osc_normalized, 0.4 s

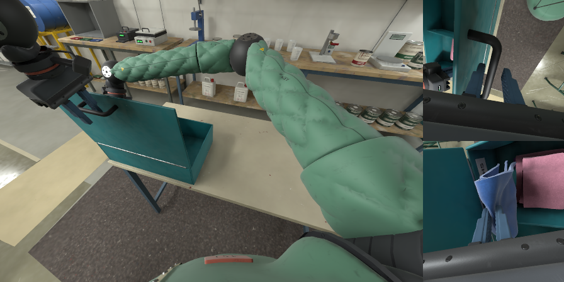R 706 274 204, -39 22 -90, 78 -44 -44, 9. L 521 233 385, 14 -8 -99, -86 48 -16, 29. Base. Head -12 46. Camera 136 -13 624, 68 -15 -72, -21 -98 0

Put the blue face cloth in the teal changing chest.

[0.005, -0.001, -0.141, 0.043, 0.079, 0.001, 0.91, 0.000, 0.000, 0.000, 0.000, 0.000, 0.000, 0.47, 0.000, 0.000, 0.000, 0.000, 0.000]
